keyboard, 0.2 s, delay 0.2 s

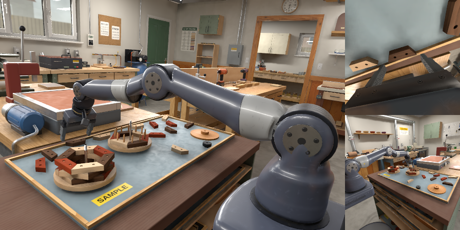R -366 359 889, -30 91 29, -69 0 -72, 97. Base. Camera 1286, 2 27 96, 100 -7 0

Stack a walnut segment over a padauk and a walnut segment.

> f5
